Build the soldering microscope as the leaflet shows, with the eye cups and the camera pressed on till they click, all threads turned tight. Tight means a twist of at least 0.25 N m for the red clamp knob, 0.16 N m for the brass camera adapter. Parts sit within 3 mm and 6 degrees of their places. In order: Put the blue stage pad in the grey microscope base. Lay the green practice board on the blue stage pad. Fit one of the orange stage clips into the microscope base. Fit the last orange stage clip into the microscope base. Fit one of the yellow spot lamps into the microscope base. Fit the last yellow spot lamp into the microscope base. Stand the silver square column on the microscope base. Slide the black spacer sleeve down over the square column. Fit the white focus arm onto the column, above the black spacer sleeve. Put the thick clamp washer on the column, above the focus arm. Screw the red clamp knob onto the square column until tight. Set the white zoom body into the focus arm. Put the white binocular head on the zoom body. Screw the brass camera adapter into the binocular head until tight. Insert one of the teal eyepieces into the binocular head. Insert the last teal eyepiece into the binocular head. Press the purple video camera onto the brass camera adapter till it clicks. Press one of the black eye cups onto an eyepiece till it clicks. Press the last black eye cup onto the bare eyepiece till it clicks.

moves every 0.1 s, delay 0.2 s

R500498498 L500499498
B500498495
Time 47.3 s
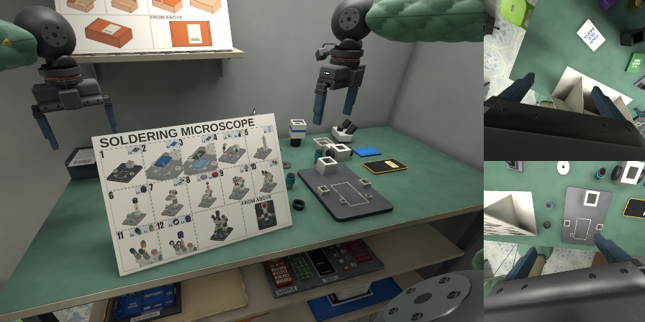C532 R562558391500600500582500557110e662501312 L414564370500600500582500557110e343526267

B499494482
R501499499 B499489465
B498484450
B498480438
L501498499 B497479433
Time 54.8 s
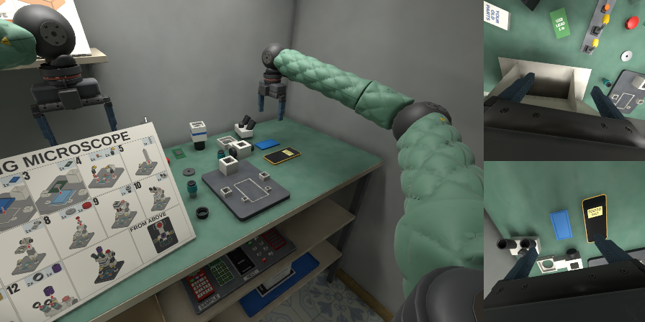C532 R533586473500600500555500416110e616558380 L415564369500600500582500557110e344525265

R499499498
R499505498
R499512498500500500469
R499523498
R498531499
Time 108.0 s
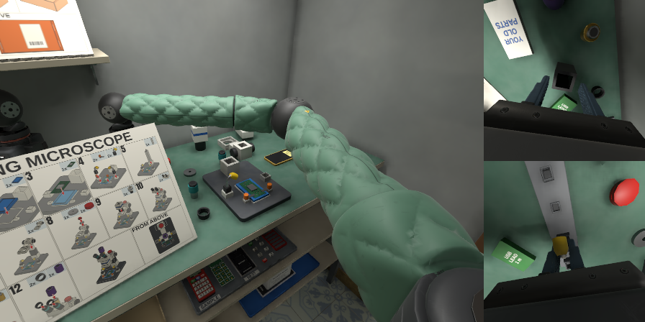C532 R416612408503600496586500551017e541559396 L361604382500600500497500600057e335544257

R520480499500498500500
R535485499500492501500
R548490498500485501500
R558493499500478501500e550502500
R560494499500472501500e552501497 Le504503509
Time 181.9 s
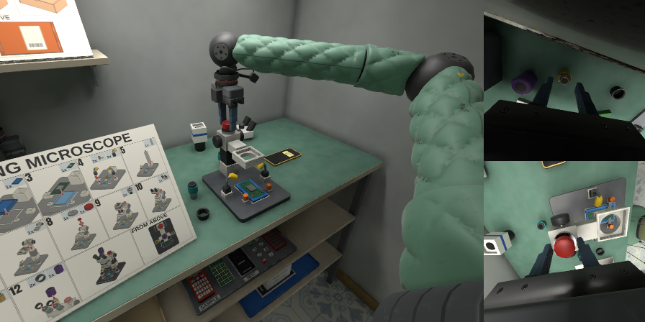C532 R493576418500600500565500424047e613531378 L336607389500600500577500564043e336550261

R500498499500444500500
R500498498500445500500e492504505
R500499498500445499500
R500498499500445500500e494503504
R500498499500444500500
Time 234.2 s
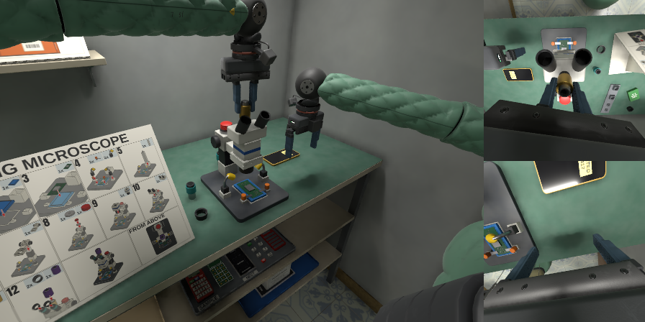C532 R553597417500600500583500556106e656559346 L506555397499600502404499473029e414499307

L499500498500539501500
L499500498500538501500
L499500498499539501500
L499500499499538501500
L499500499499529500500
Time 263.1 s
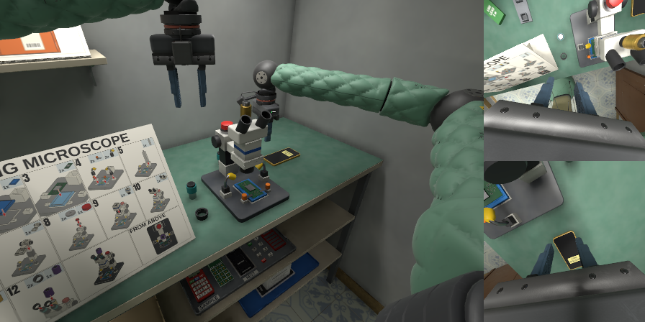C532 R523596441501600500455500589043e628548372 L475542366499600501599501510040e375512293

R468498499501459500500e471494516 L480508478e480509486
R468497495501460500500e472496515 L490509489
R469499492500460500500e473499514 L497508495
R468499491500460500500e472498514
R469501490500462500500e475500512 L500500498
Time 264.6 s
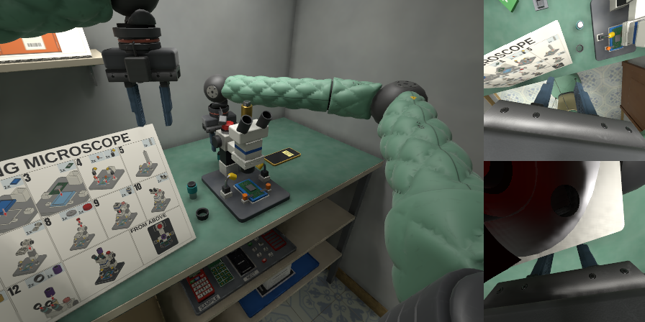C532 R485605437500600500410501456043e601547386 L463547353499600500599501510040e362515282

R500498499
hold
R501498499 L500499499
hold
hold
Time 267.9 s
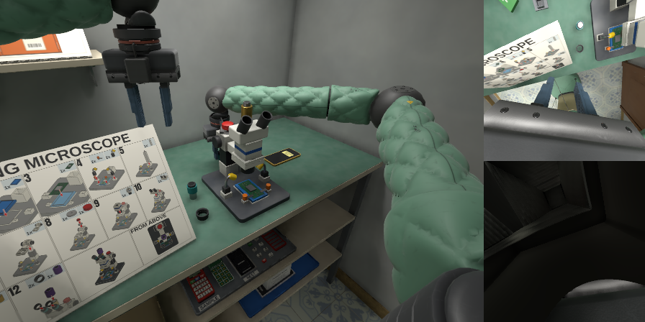C532 R485613437499600500411499454028e601550387 L462547353499600500599501510040e362515282

R485452492500493500500e484484504
R486450483500498500500e485482503
R487449476500502500500e487483502
R489451472500505500500e490485501
R492452469500506500500e491483500 L500499499
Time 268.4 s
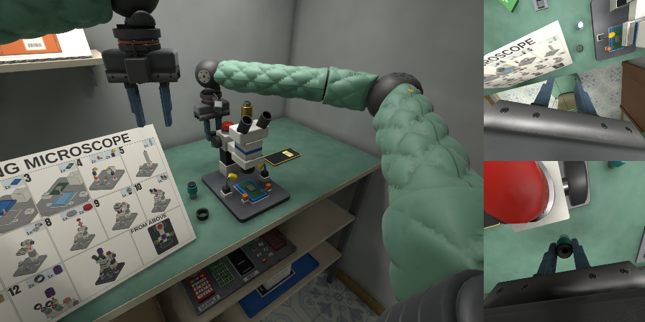C532 R479591433500600500416500445028e597542387 L463547353499600500599501510040e362515282

R496455467500506500500e494484499
R501455464500505500500e500486497
R507456462500504500500e503488496
R511458461499503500500e508488494
R514461462499502500500e509489494
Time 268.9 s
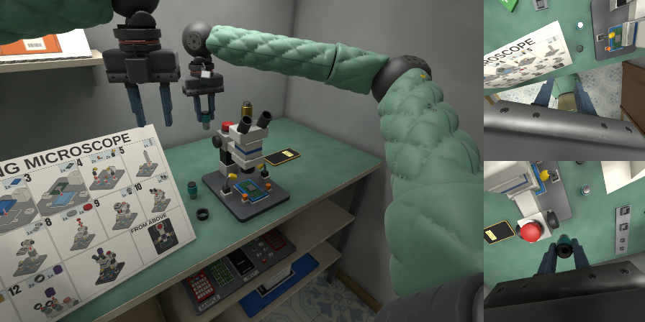C532 R477567416500600501411500454028e597533386 L463547354499600500599501510040e362515283

R515461461500501499500e509490494
R515462461e508490494
R514462460e508488493
R514461461
R514460461
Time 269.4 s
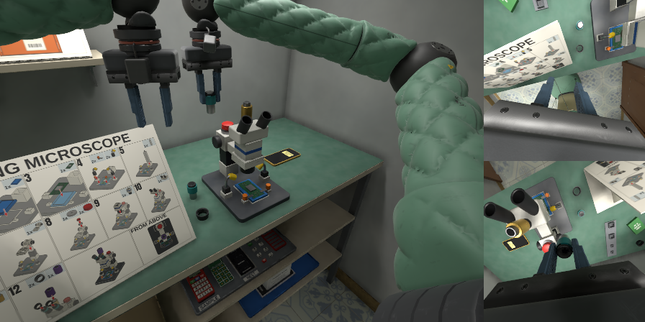C532 R483549398500600501410501456028e604526381 L462547354499600500599501510040e362516283

R513462463
R511466467
R508472473e501489496
R506480480
R503487487
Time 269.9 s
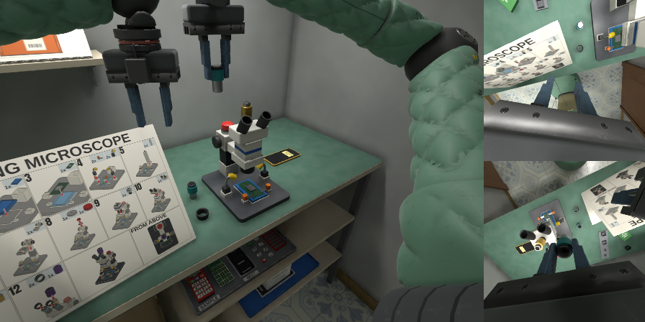C532 R491529378500600501410501456028e608519378 L462547354499600500599501510040e361516283

R501493493
hold
hold
hold
hold
B499502494
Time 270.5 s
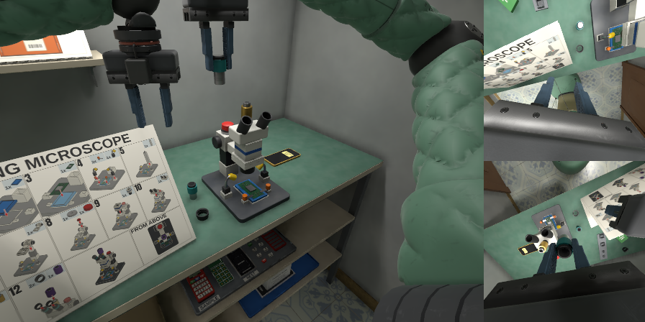C532 R492525374500600500410501456028e608516376 L462547354499600500599501510040e362516283

B497506483
B496511470
B494515459
B493518448
B492521439
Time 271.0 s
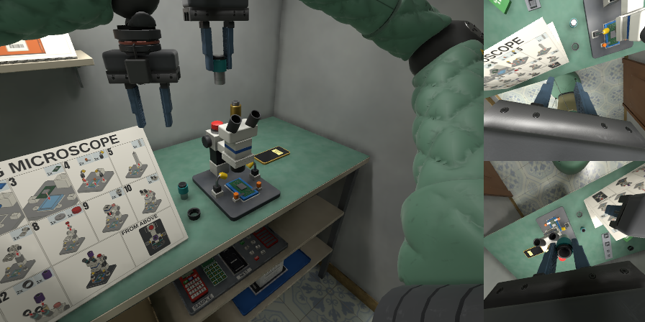C532 R492525374501600500410501456028e608516376 L462547354499600499599501510040e362516282

B491524431
B490527425
B489528422
B489528421
R500498498 B490527423
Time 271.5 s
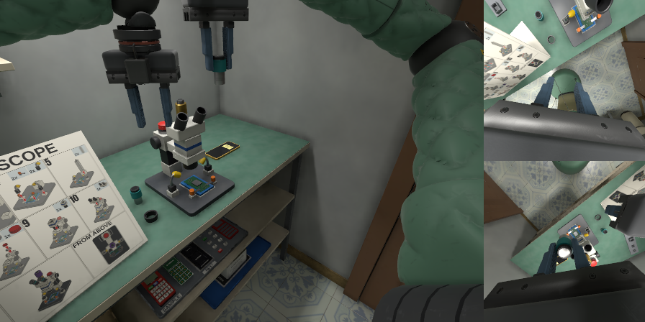C532 R492525374500600500410500456028e604516380 L462547354499600499599501510040e360516279

L499499499500500499500 B490527423
B490525427
B491522437
B492520445
B494516454
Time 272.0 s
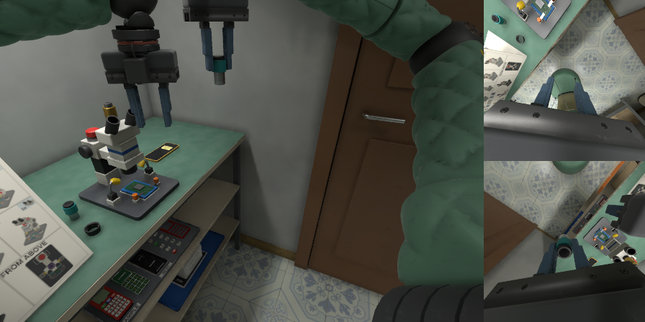C532 R492525374500600500410500456028e605516380 L462547354500600499599500510040e360516280

B495512465
L500499500 B497508478
B498503490
hold
hold
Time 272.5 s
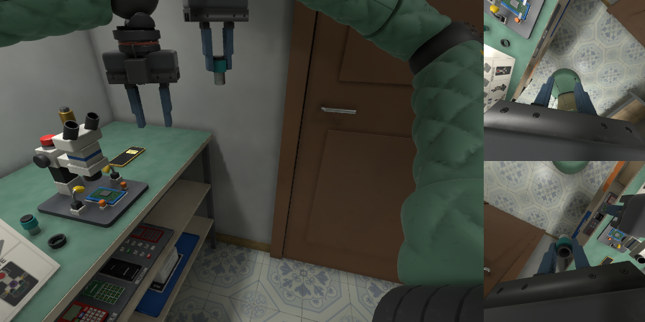C532 R492525375500600500410500456028e608517377 L462547354500600499599500510040e361516283

hold
hold
L493498493
R498499498 L485498488
R491501498 L475497481
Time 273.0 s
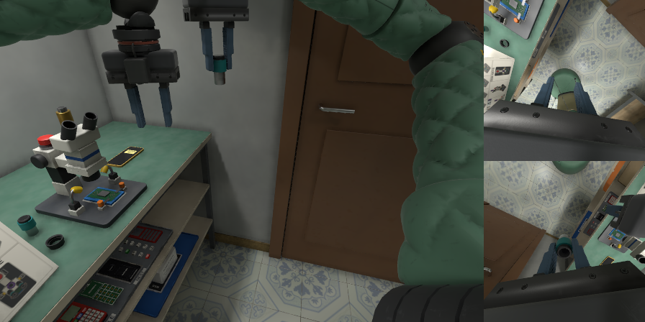C532 R492525374500600500410501456028e608516376 L462547354500600499599500510040e361516283

R481503498500501501500 L467496476e475504474
R467506498501503504500 L460496471e473489460
R456509498502506507500 L457495469e471489455
R448511498502508510500 L457494467e471500457
R444511499502510512500 L457495468e472509460
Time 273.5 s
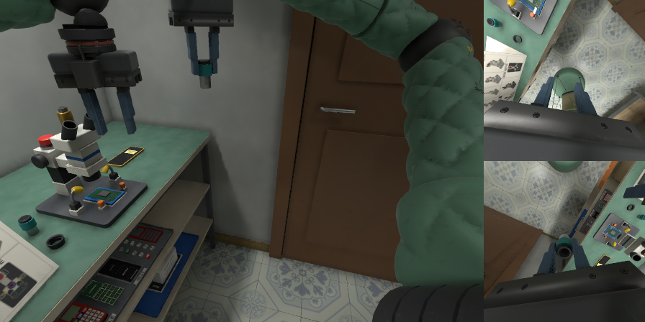C532 R482528374497600501409498459028e603515378 L446546343500600500599500510040e350515269

R443512500502510513500 L457496469e474511460
R442512499502510514500 L457496469e474513458
R441512498501510514500 L456495468e475515457
R443511498501510514500 L458496468e478515458
R443510499500510514500 L459496469e481514458
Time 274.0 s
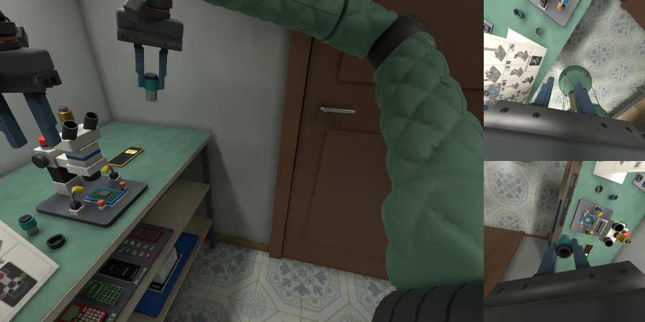C532 R453534375476597506406479475028e588514383 L423544327500600500599500510040e335517245

R443510499500510514500 L461496471e483514459
R445511499499509514500 L467500476e487513466
R446511499499508513500 L474504481
R454512500499506510500 L485508488
R464512500500504506500e470506505 L494509495
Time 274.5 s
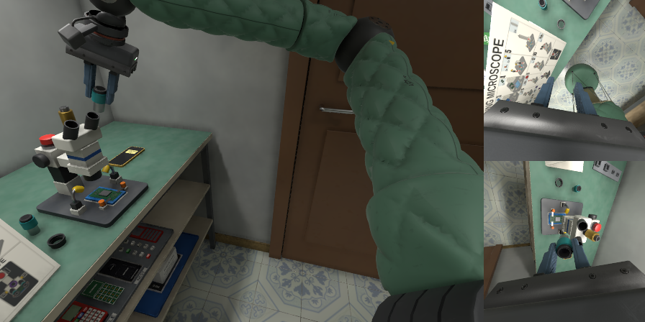C532 R426540375458590511409459490028e572515388 L405544314500600500599500510040e326523222

R478512501
R489509501500501502500 L502501499
R497503500 L503498499501500500500
hold
hold
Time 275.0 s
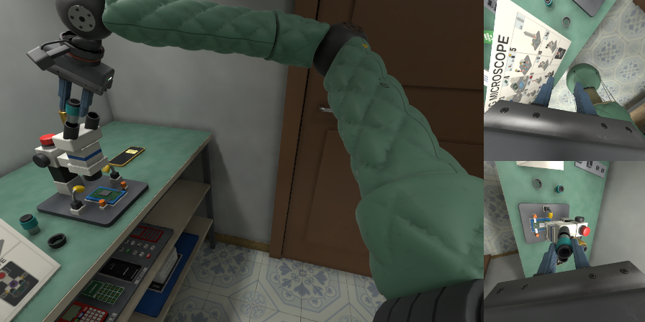C532 R409548375450585513414450496028e561517390 L401547311500600500599500510040e325526217

hold
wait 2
R502499500 L502499500
R503499501 L503499501
hold
hold
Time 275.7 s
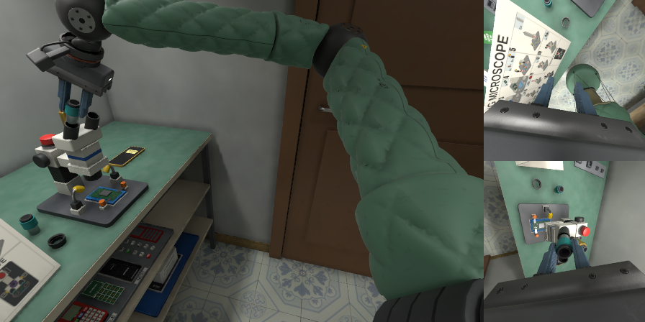C532 R409548375449585513414450496028e560517390 L401547311500600500599499510040e324526217

L501498499
hold
hold
R500500499500501500500
R499502499500502500500
R498503499500502500500
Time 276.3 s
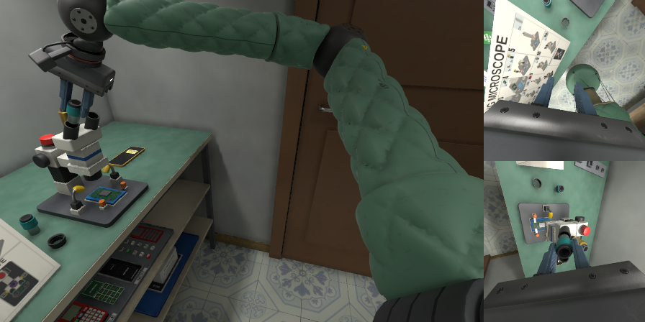C532 R410548375449585513414450496028e561518390 L401547311500600500599499510040e324526217

R498502499
R498502500
R499502500
R499503500
R500502500
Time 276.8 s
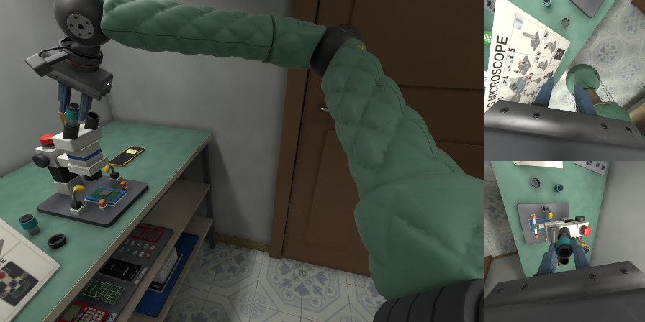C532 R408550376450585514414450498028e559518390 L401547311500600500599499510040e324526217

R500500500
hold
hold
R498503500
R496508501
R495510501
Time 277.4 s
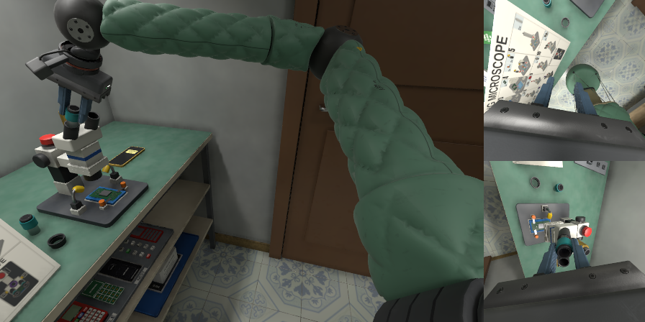C532 R407551376450585514414450498028e558518390 L401547311500600500599499510040e324526217

R497506500500500500512
R499503500e494502501
hold
R501498499
R502497498
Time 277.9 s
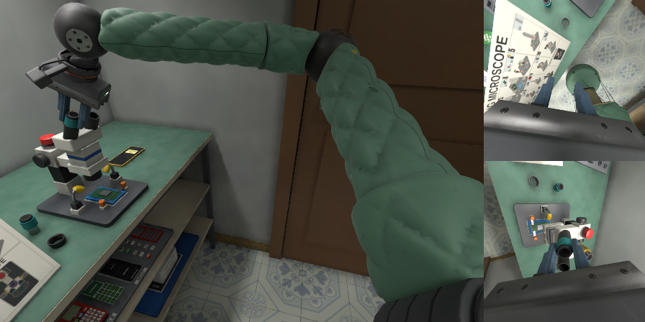C532 R405555376450586514414450498036e557520391 L401547311500600500599499510040e325526217

R505491498
R509485497
R514480494
R517480489500500499500
R519491480499500496500e503493497
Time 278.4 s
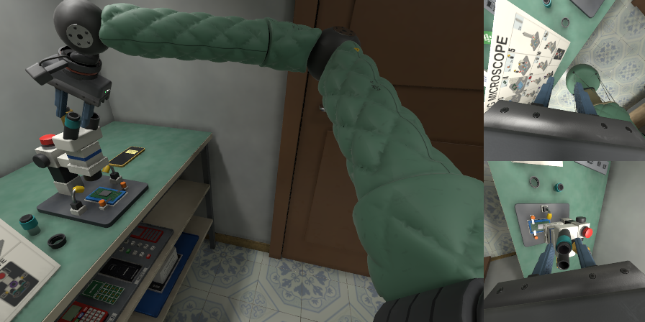C532 R407553376450586514414450498040e558519391 L401548311501600500599499510040e325526217

R519504469498500492500e495492497
R520515460496500487500e488493498
R521521455495500483500e481494499
R523524453495500481500e476493498
R522523453495500481500e475495499
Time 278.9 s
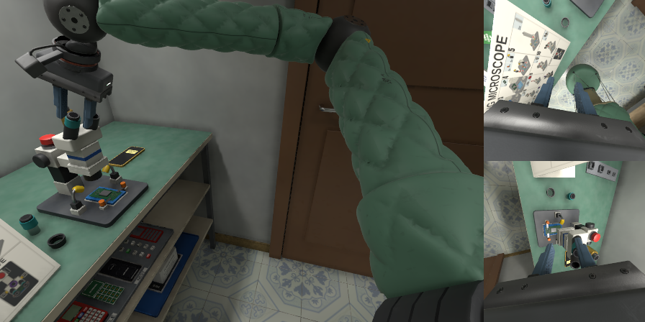C532 R416551364459591511409459499040e560513389 L401547311500600500599500510040e324526217

R522522454494500482500e473495498
R522522456494500483500e473497498
R519521463496500486500e478501500
R514520472497500491500e481506501
R509517484498500495500e488508502
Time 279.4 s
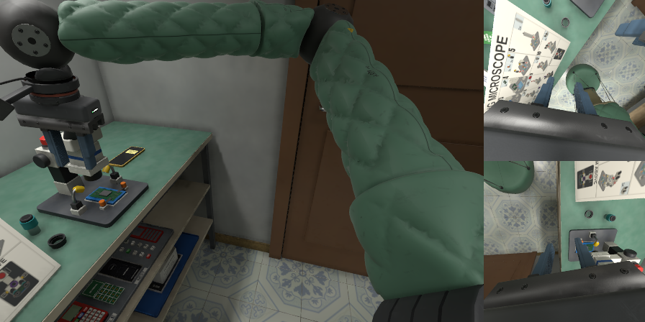C532 R427564340491600502400491502040e549509387 L401547311500600500599499510040e324526218

R505512494
R502506498
R501501499
hold
hold
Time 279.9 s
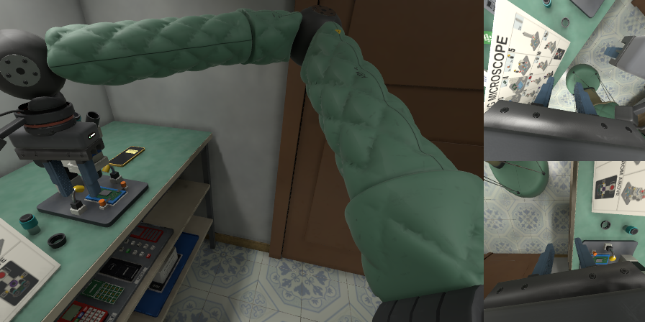C532 R431572332500600500400500502040e544510387 L401547311501600500599499510040e325526218

Re500496499
Re500483493
Re501471487
Re501468485
Re500469484
